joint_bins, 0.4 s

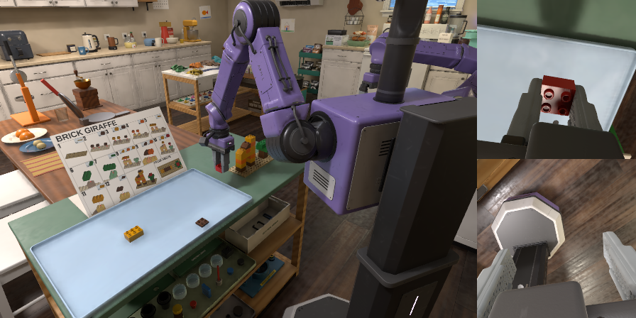R joints 155 70 51 129 79 119 -167, 355 -260 291, 0 0 -100, 0 -100 0, 94. L joints 155 5 -12 123 10 -37 -67, 413 326 116, 0 1 -100, -89 -45 0, 31. Torso joints 688. Base. Camera -465 564 618, 84 -29 -46, -34 -94 -2

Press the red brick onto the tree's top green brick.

128 128 128 128 128 128 128 255 119 104 158 86 151 86 173 58 128 128 128 128
